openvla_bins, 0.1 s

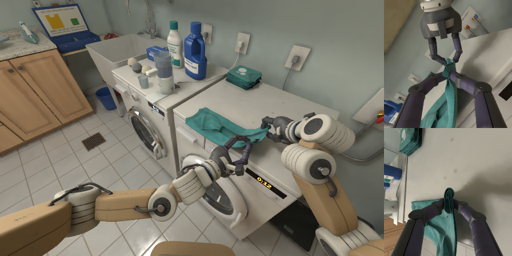R 266 4 558, -6 -4 100, 51 86 6, 1, tips 0 -8 147, 0 9 148. L 179 51 496, 80 -42 43, 38 91 18, 0, tips 0 10 145, 0 -7 145. Base. Head 3 46. Camera 479, 0 -70 -72

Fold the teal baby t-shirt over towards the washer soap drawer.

126 124 126 128 130 124 0 128 128 128 128 128 128 126 126 128 123 133 121 0 128 128 128 128 128 128 128 128 128 128 128
